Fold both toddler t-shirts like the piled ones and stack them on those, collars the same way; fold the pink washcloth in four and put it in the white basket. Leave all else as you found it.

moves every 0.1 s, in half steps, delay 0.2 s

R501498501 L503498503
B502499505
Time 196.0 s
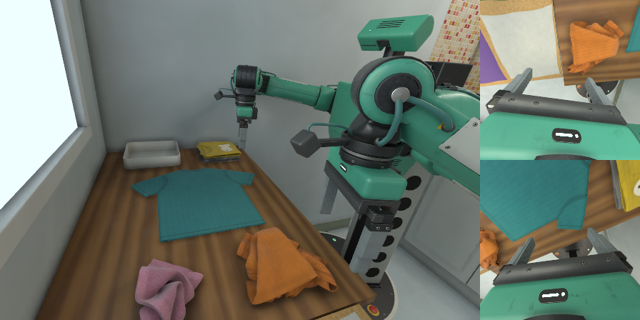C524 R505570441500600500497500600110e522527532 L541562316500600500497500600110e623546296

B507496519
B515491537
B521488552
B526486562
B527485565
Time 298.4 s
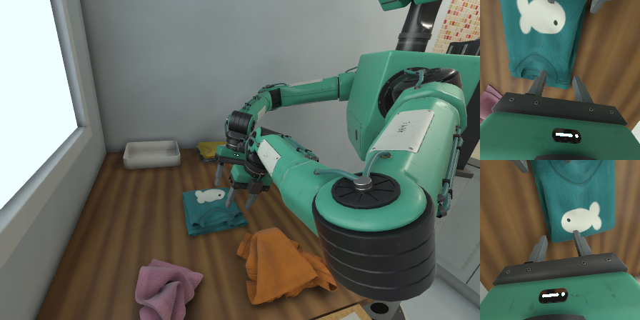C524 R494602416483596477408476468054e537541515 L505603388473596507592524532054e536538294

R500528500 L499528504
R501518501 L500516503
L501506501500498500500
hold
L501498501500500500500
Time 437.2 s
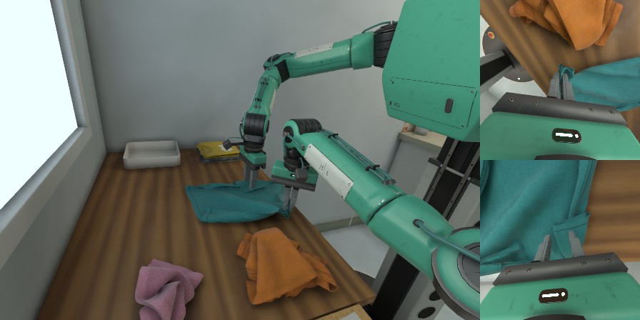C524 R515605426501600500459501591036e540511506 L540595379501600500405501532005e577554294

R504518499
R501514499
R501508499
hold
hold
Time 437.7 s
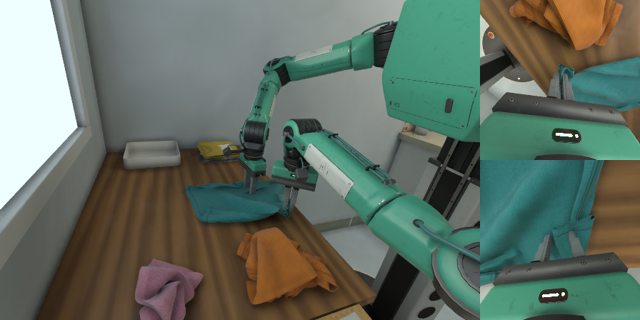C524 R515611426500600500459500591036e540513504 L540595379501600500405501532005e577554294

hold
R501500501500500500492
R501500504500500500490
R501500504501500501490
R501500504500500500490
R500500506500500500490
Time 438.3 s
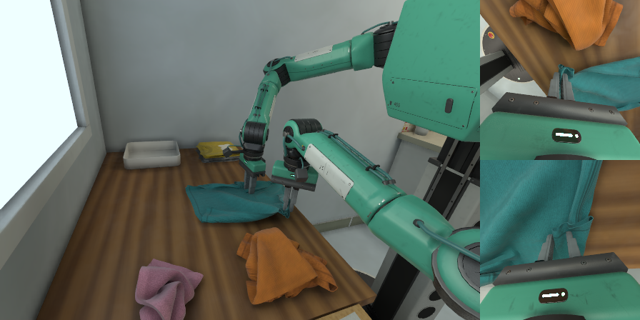C524 R515611426500600500459500591026e540513505 L540595378501600500405501532005e577554294

R500500506500500500495
R500502506
R500502506500500500496
R500500506
R500500506500500500495
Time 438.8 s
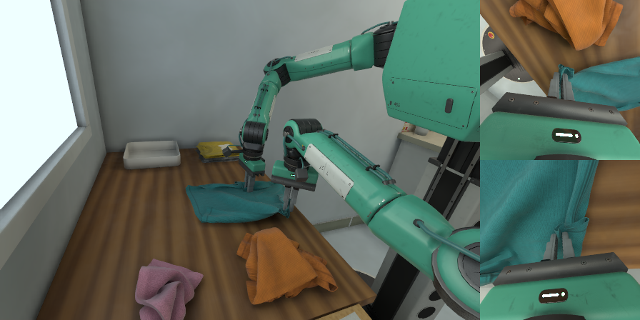C524 R515611428500600500459500591005e541513506 L540595378501600500405501532005e577554294

R500502506
R500502506
hold
hold
hold
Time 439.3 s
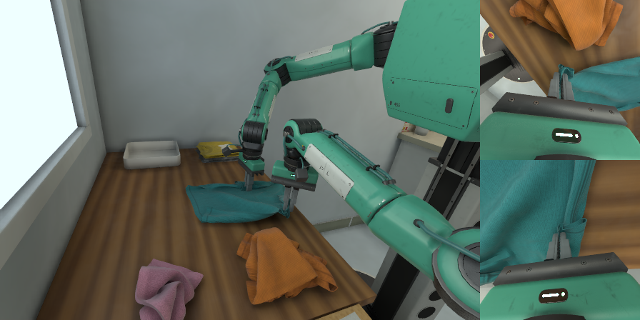C524 R514611428500600500459500591003e541513506 L540595378501600500405501532005e577554294

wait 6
R501488504501504501500
R500474506501508501500e499484507
R500464506500510500500e499480510
R500460506500510500500e501480513 L501498499
R501458510500512500500e506482517
R501460513500514500500e507480518
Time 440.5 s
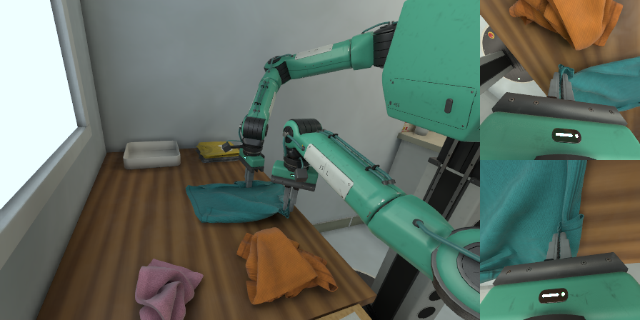C524 R514605430500600500465500594003e541509509 L540595379501600500405501532005e577554294

R498462516500516500500
R497464517499520501500
R496466524500524503500
R494468531501528504500
R493470538500530506500
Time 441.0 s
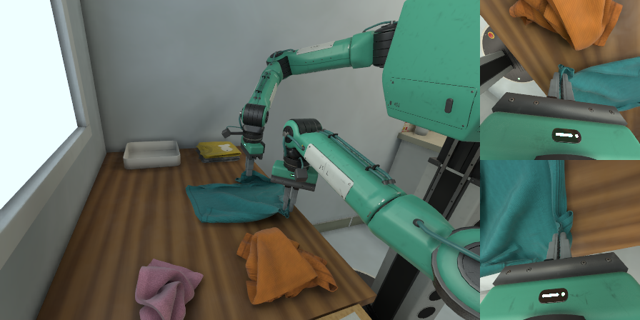C524 R513596434499600500478500598003e544505515 L540595378501600500405501532005e577554294

R493472544500532506500
R491474548500534506500
R490480549500534506500
R490488547500532506500e522488526
R490492544501530504500
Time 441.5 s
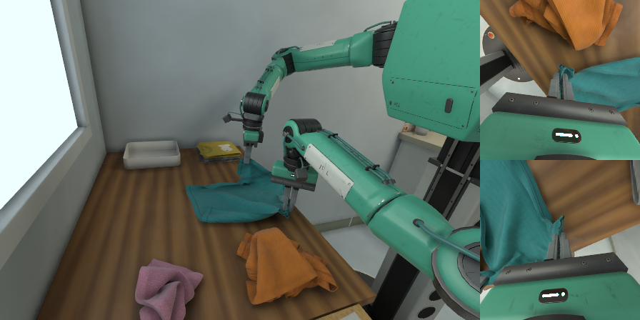C524 R511589445495600501507500600003e552501524 L540595379501600500405501532005e577554294

R490496541501528504500
R490500541501528504500
R491504540503528506500
R493504538503526506500
R493506535501524504500
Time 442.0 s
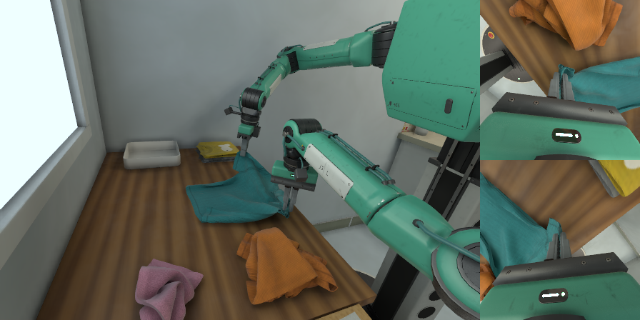C524 R508588457491600503533500594003e557500530 L540595379501600500405501532005e577554294

R493508532501522504500
R493510530503520503500
R493510527503518503500
R493510524501516501500
R496510521500514503500
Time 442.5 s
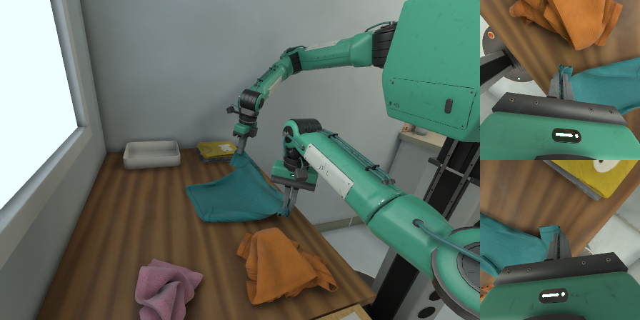C524 R505591467489599507553500585003e561500532 L540595379501600500405501532005e577554294

R498506513500508503500e499498499
R501500504501504501500
R501496499
hold
hold
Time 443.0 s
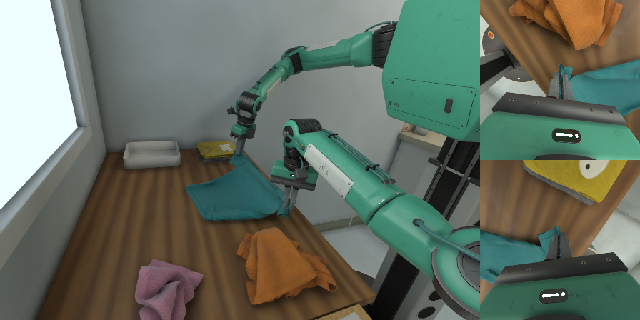C524 R504593470488599508558500581003e561500533 L540595379501600500405501532005e577554294

hold
hold
R493474496497502503500 L492474497501498504500
R483450491493504504500 L480450497503496509500e479480496
R477432489491504506500 L470430496503494511500
R475426489490504504500 L468424496503494511500
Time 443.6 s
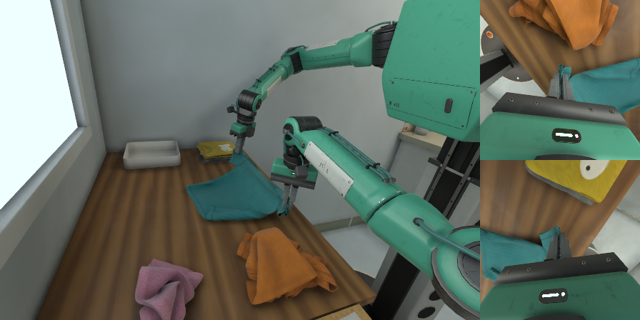C524 R502588469487599506559503580003e562499534 L537590378498600501405497531005e575552294

R468418487489506506500 L460416494504492513500
R463414486487506507500e501474504 L458412491504492516500
R459412484486506508500e499474501 L453410490503492517500
R455410483486506508500e493472499 L451408487503492517500
R453414481486504508500 L446412485504492516500
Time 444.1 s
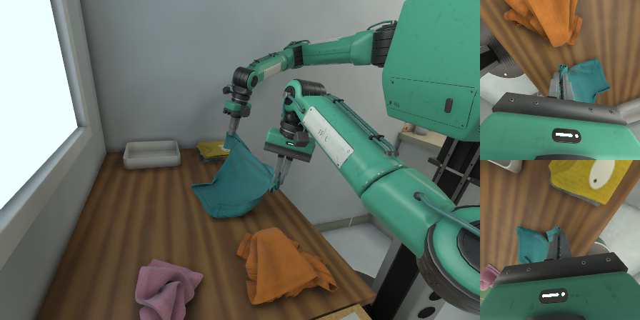C524 R493567466482598496562515577003e564492536 L526568377485599503404485524005e568544293

R449414480484504510500 L444412483504494518500e468458493
R445414478486502511500 L441414480504496518500e470452490
R444418480486502511500 L442418478504496518500e475456491
R442422478486502511500 L442422478504496518500e477460491
R442428478486502511500 L444426480503496517500e479460493
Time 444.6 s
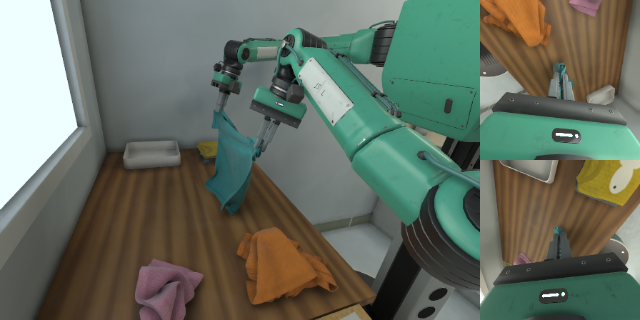C524 R477543461472594482563532571003e561487534 L509544372468595506407468518005e560533292

R442430478486502511500 L444432480503496517500
R442436481487502510500 L444436480503496517500
R448444481489500508500 L449444480503496514500
R452450483490500510500 L452450480503498514500
R459460484491502508500 L459458484503498511500
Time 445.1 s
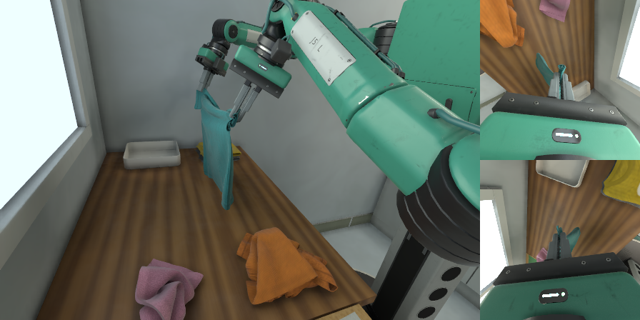C524 R463528456465590473560544567003e555484530 L495529368457590507411456515004e555524290

R465466487493502507500 L466468486501498510500
R479480490496500504500 L482480493501498507500
hold
R501496499
L504498499
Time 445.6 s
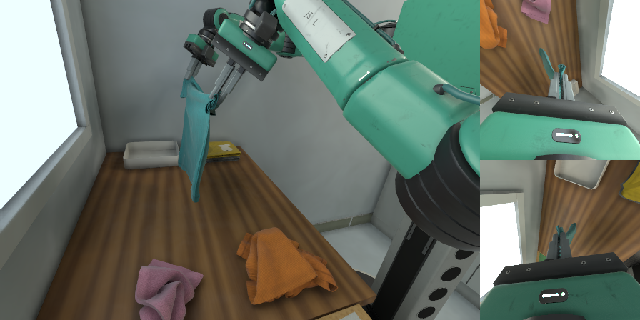C524 R455522454461586468558550564003e552484526 L488523365450587507414450513004e553521290

L503498497
hold
hold
L503498494
hold
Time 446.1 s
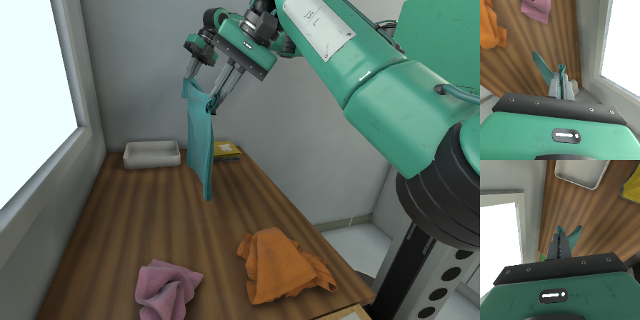C524 R455522454461586468558550564003e552484526 L488523365450587507414450513004e554521290

hold
hold
hold
hold
hold
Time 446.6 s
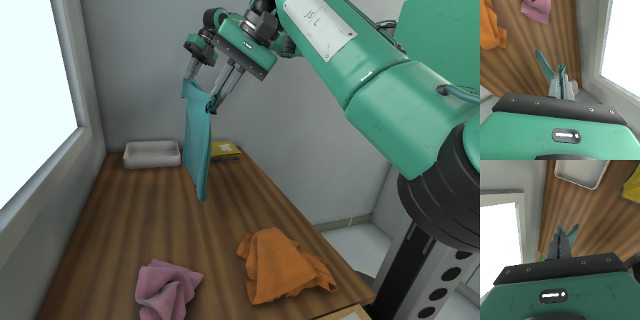C524 R455522454461586468558550564003e552484526 L488523365450587507414450513004e554521290

hold
hold
hold
hold
hold
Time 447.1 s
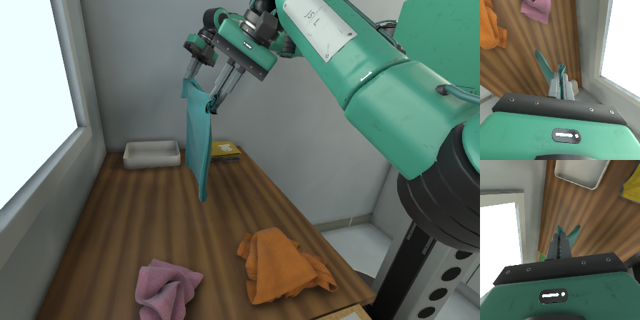C524 R455522454461586468559550564003e552484526 L488523365450587507414450513004e554521290

hold
hold
hold
hold
hold
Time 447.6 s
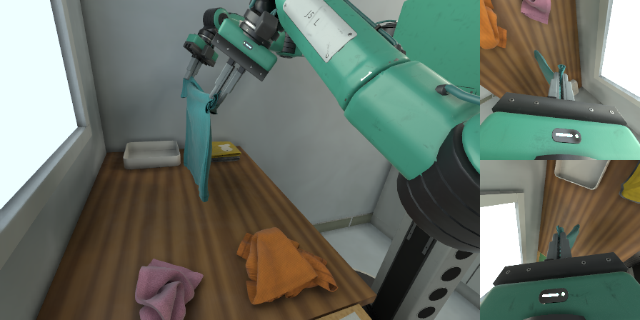C524 R455522454461586468559550564003e552484526 L488523365450587507414450513004e554521290

hold
hold
hold
hold
hold
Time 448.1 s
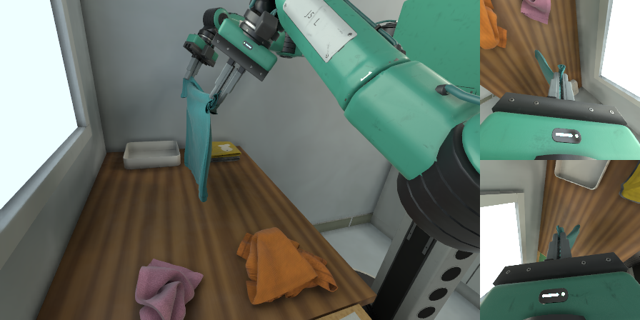C524 R455522454461586468559550564003e552484526 L488523365450587507414450513004e554521290

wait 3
R483500491497500503500 L483502491501500504500
R462504484494500506500 L462504484501500507500e503496492
R442508476493500507500 L441508477501500510500e501494490
R434508473491500508500 L432508474501500513500e501498493
R425508470490500510500e458512449 L424510471503500514500e503504497
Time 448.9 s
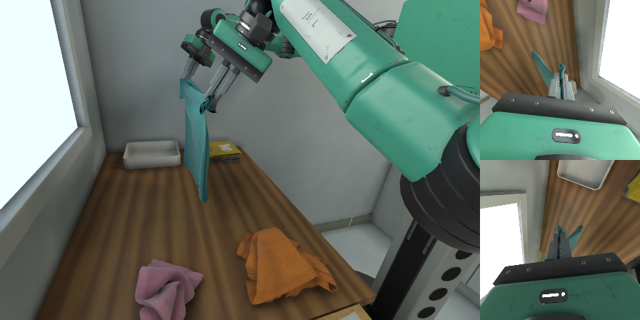C524 R448523451459584465557554562003e548485522 L480524363447584508417446513004e554520288

R422508470489500511500e457514445 L420508470504500516500e501502499
R421508468489502511500e455518437 L420510470503500517500e501500499
R420510470489502511500e455522432 L420510470503500517500
R424508471491500511500 L422508470503500514500
R431508473491500511500 L429508471503500514500
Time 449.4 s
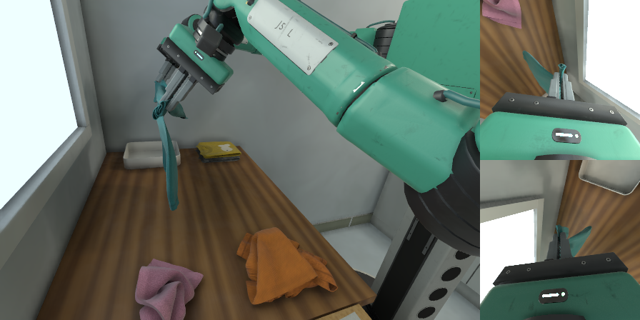C524 R429526444453578458553563557003e537489508 L461527356438578509423437512004e554520288

R441506477491500508500 L441506477501500513500
R453502481493502507500 L453504481501500510500
R475500489 L473500490501500507500
R493498496499500504500
hold
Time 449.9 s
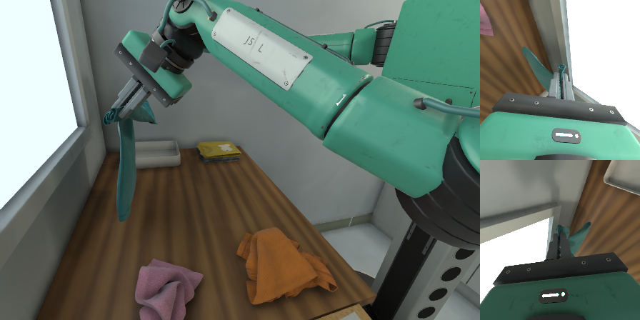C524 R412528439448571453549570552003e530493494 L444529350431571511429430511004e553520291

hold
hold
hold
hold
hold
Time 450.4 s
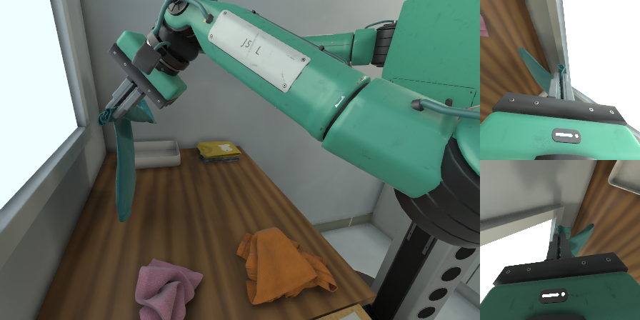C524 R412528439447570452548571552003e530493494 L444529350430571511430429511004e553520291

hold
hold
hold
hold
hold
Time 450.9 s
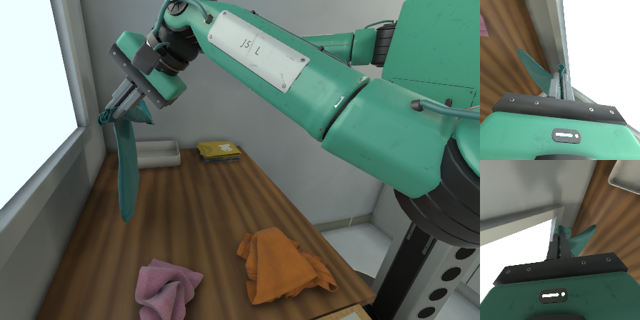C524 R412528439447570452548571552003e530493494 L444529350430571511430429511004e553520291

R511512500501500499500 L510512501
R520530503 L518530504500500497500
R527542507503500497500 L524544507
R531544509503500497500 L527544507500500497500e510518496
R534548512504500496500e513512518 L534550509500500494500
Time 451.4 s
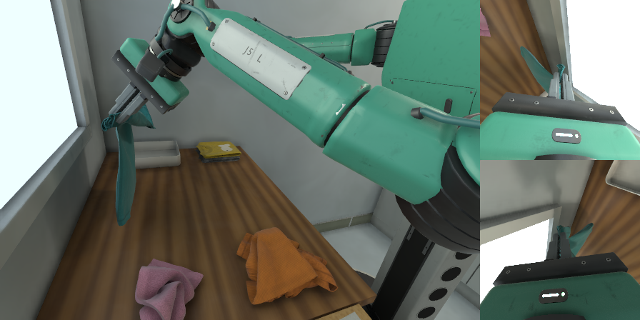C524 R415534439448572453549570553003e532496497 L446535351431572511429430511004e555523290

R540552512504500496500 L538550510500500494500
R547552513504500496500 L545554514499500493500
R554554515506500494500 L551556514497500491500
R562554520507500493500 L561556519499500490500
R569556525509500492500 L568558523500500489500
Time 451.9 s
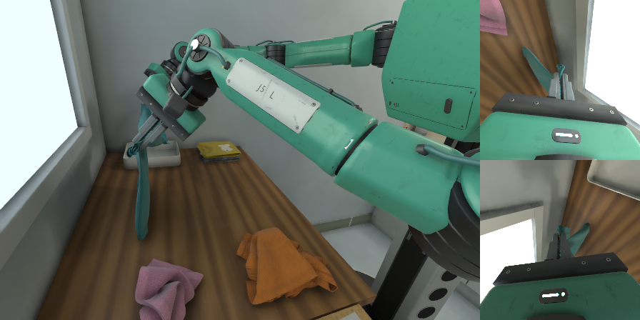C524 R423546442450575456551566555003e537500506 L455547354435575510426434511004e560530288

R576556526510500493500 L575558525499500487500e523530497
R580558525509500492500 L579558526497500489500e523530497
R585556526509500492500 L583558527497500489500e524532499
R585556526509500492500 L583558527499500487500e525534503
R580554527509500492500 L580558527499500487500e524532504
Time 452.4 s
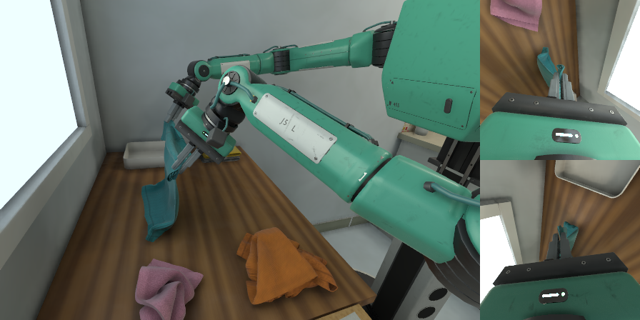C524 R444564450456582463556557560003e547502519 L476565361443582509419443512004e566539287

R579556526510500490500 L579558526497500486500e523530509
R578556525511500489500 L578556525499500484500e521528510
R576554523511500489500 L575556525499500484500e520528511
R575552525511500489500 L573554523499500484500e520528511
R573550523511498489500 L571550523497500486500e517526514
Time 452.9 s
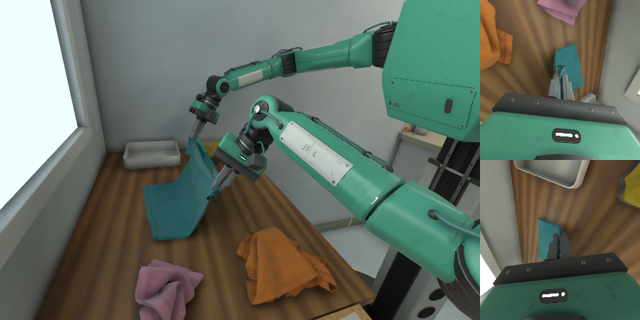C524 R464579457463588471560546565003e556503527 L496580369454588507413453513004e573547288

R568544520510498490500 L566546522497500486500e517524514
R565542520511500492500 L565544520499500484500e515524516
R558536519511500492500 L558538519499500484500e514520514
R556534517510500490500 L554536517497500486500e513518516
R552530516510500490500 L549532516499500487500e511516514
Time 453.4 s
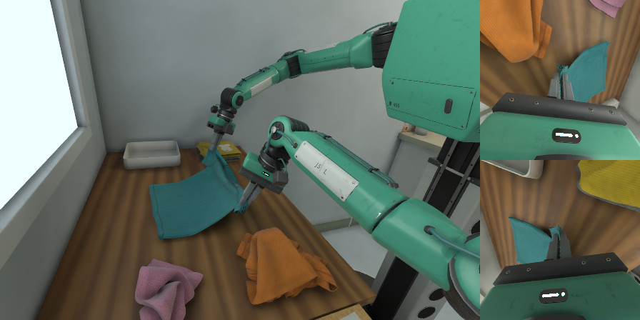C524 R481591463471594479563535569003e561505532 L513592375466594506407466514004e578554292

R548528514510500490500 L549530516499500487500e511516514
R544524513509500492500 L545524514497500489500e510514513
R540522512509500492500 L540522512497500489500e507512513
R535518510510500493500 L535520510499500490500e507510510
R531516509509500494500 L531516509499500490500
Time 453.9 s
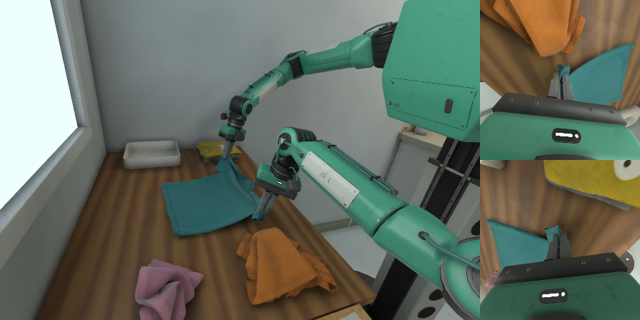C524 R492598467478597486566525571003e564505534 L524599378475597504404475514004e581558295

R530512507506500494500 L530514507500500492500
R524510507506500494500 L525512506499500493500
R516504504
L506500500
L501498499501500499500
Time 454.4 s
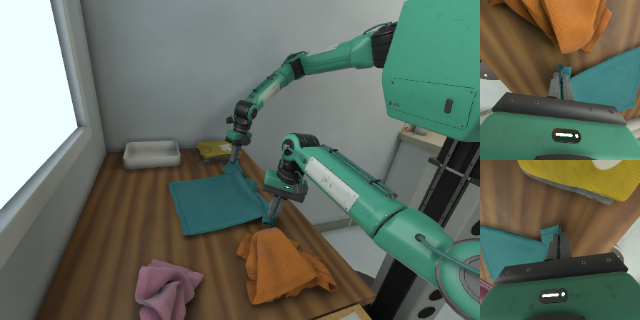C524 R500603469484598492567517573003e565506534 L531604381483598502403482515004e583560297

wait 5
L503498500
hold
hold
hold
R503504497501500499500 L501506499500500497500
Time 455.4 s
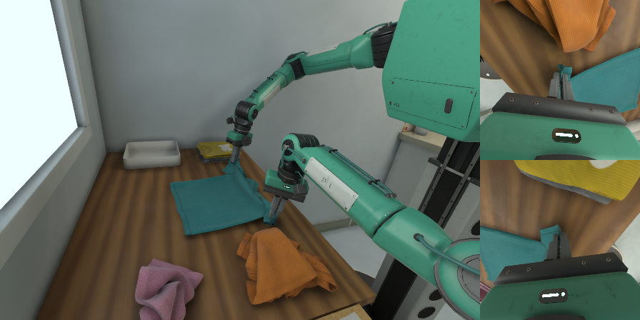C524 R500603469484598492567517573003e565506534 L531604381483599503403483515004e583560297

R503512497504500496500 L501512499499500496500
R503520497507500496500e482508484 L501518499499500493500
R504522496507500496500e479508481 L503518497497500491500
R504520496507500496500 L501518496497500491500
R503514497506500494500 L501514499499500493500
R503508497 L501508499
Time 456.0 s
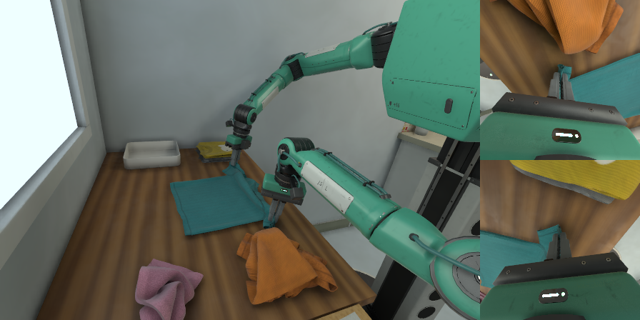C524 R500608469487599497567511573003e561508531 L531608381489599501402489515004e582561299

hold
hold
hold
hold
hold
R503498500500500500510 L503498497500500500510
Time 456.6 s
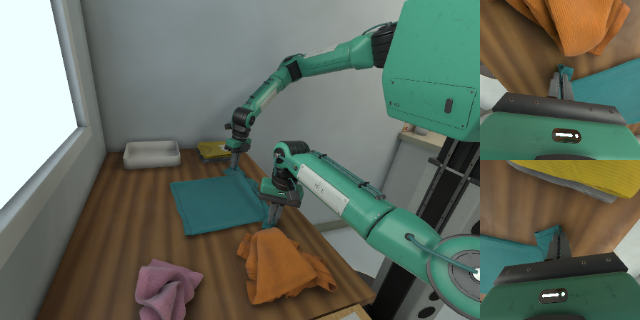C524 R500609468489599498567509573003e560508530 L531610381491600501402491515004e582561300

R503498500501500499509 L503498497501500499508
hold
R503496500503500500507 L503498497500500497508
L504498499
R503496500501500499509 L504496499500500497514
R503496500501500499500
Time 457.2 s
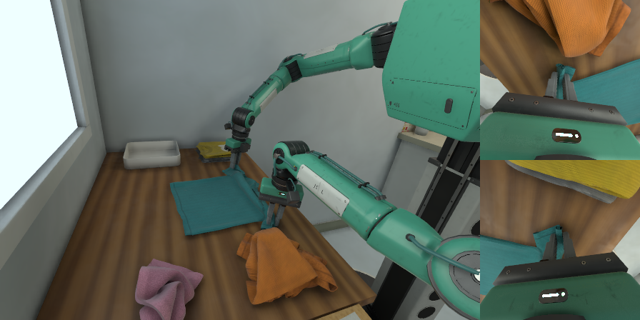C524 R500609469489599499568508573020e560508530 L531609380493600501401492515020e582561300

R504494499501500499507 L506496497500500497507
R506494500503498497500 L507496499500502497500
R506492500 L506492500500504497500
R507484499501494496500 L506484500500506497500
R508474500500492494500 L507472501500508497500
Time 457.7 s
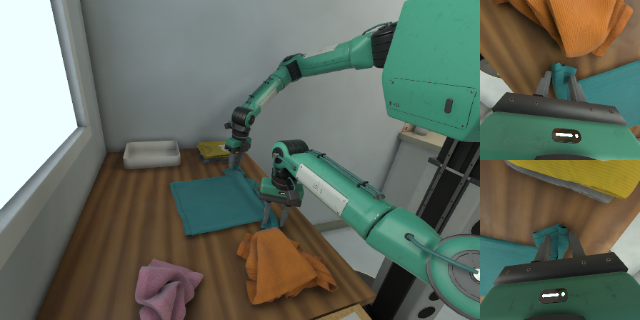C524 R501608469491600501567505574036e560508529 L532609380495600501401495516036e582561300

R510462499500490494500 L510462501499510496500e479486498
R511456500501490493500 L510454501499510496500e477482500
R513452499500490492500 L508452503499510496500e479484501
R513452496499488493500 L511452506500512497500
R514458497500480494500 L513458504500520497500
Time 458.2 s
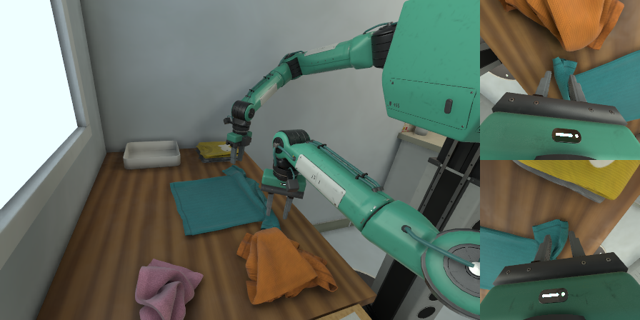C524 R503599469498600500561501580036e561504531 L534599381499600500403499524036e578557299

R516462496500470497500 L513462507499530499500
R518466490500462500500 L514466509500538500500
R521466487500460500500 L514466511500540500500e473476498
R526468486501462499500e500482503 L515470510500538500500e466464494
R526470483501464499500 L515470513500536500500e460456494
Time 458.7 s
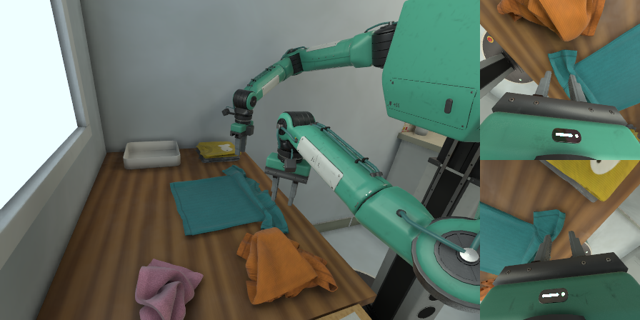C524 R507590468499600500540500592036e563500534 L537590384500600500412500547036e572553299

R528474480500466500500 L515472513500534500500e467464498
R528476480500468500500 L517474514500532500500e473474504
R527476482500470500500 L517478514500530500500e472470503
R526478483500474500500 L515480513501528499500e469462500
R526482483500476500500 L511482511501524499500e475468503
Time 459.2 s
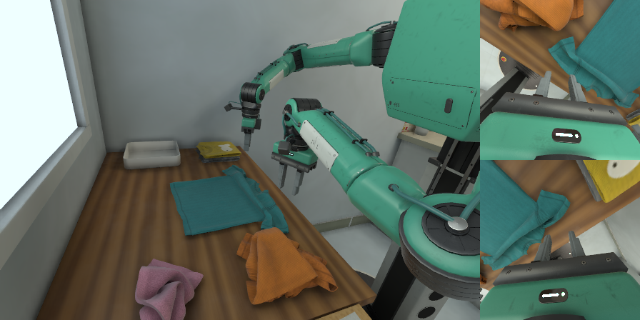C524 R513583464500600500509500600036e564497535 L540583387500600500430500572036e564544299

R521484485500480500500 L511484509500520500500
R513490490500488500500 L508490506500512500500
hold
hold
R501498499
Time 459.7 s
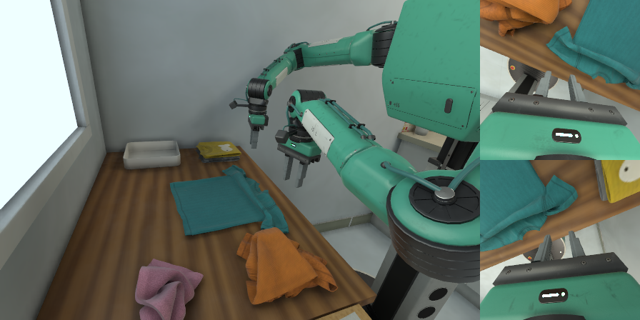C524 R518580461499600500492500600036e564496536 L542580390500600500444500583036e560539300

R503498497500500500506 L500498500500500500505
R507500487500498500500 L482498501500502500500
R511504477500496500508 L460498503501504501513
R514506469500494500500 L443500502501504501500
R514508466500492500510 L436502504500504500509
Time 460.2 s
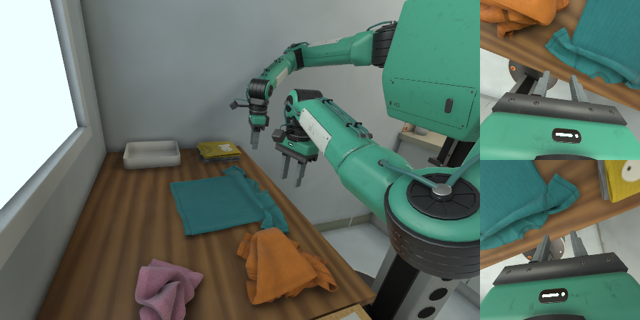C524 R519581459500600500491500600049e563496535 L538580390500600500445500583049e559538301

R516510462500492500500 L432502505500506500500
R519512462500492500510 L428504507500508500511
R519514459500490500500 L425508507501508501500e477478525
R517516461500490500511 L425510507501506501511e477478528
R517518461500490500500 L428512509501508501500e480480534
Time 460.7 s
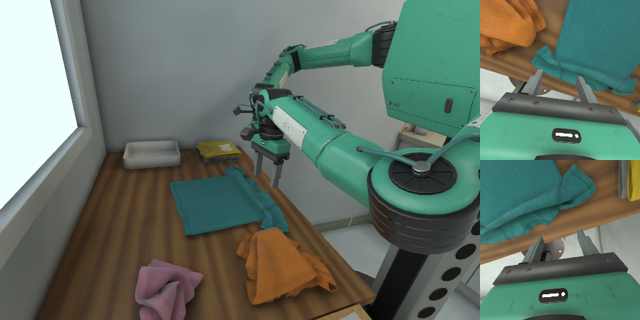C524 R522584449500600500483500599069e558500530 L519582392500600500450500586069e554534306

R517520461500490500512 L428512509501508501511
R517522463500490500500 L433514512501508501500
R514524466500488500512 L438516514501508501512
R512524469500488500500 L445518515500510503500
R512524472500488500506e478510474 L452520517500510503507
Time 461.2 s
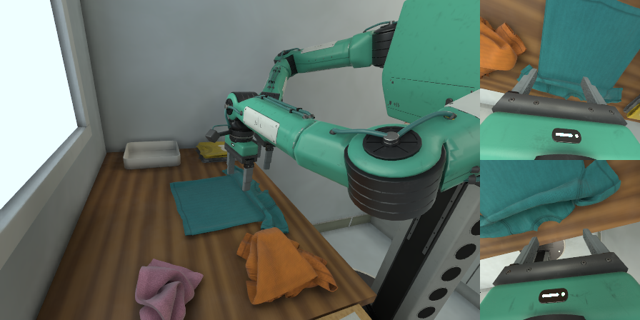C524 R526591439500600500473500596104e552505523 L499586396501600501457500590103e550530316

R510524476500490500500e480512474 L460522517
R509524480500494500500 L466524517500504500500
R507526482 L472528517500504503500
R503528483 L476532518
R500528483 L479536518500500503500
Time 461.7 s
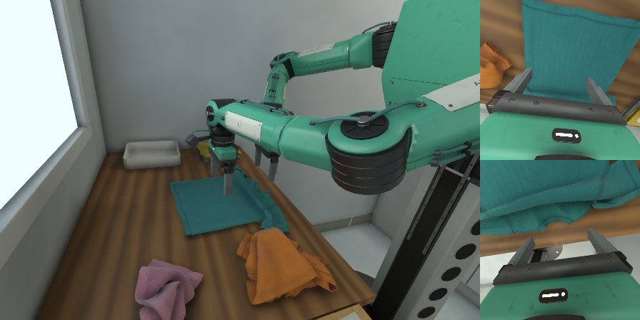C524 R528598434500600500467500594110e548509518 L489594401499600500462500592110e548529327

R500530483 L480538517
R499528487 L484540515500500503500
R497526489 L487542513499500504500
R497526491 L491540511
R497524491 L491536511
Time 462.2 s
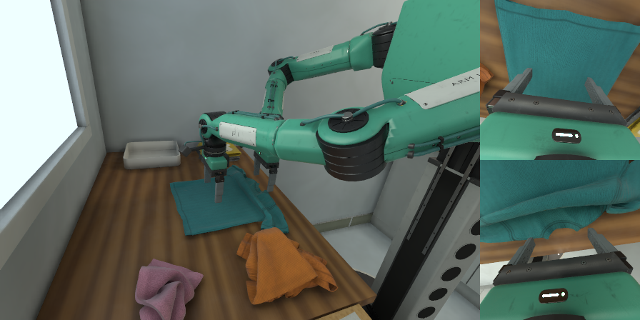C524 R527606430501600500467500594110e546514513 L484605405498600499462500592110e549530339

R496522493 L494532511
R497518494 L497528508500500503500
R499510499 L500516503
hold
L503496497
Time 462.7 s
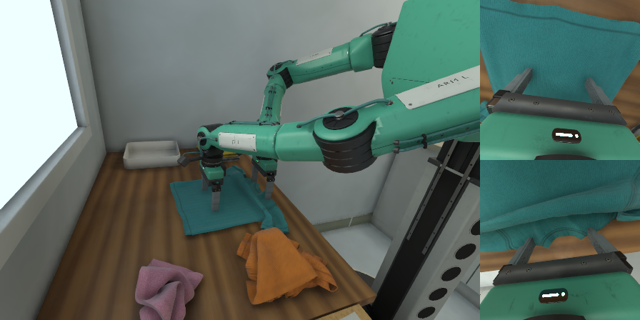C524 R526611429501600500467500594110e546517511 L482612407497600499462500593110e551531348

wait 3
L503498497
R503502497 L503502497
R503504497 L503504497
R501504499 L503504500
R501504499 L503504500
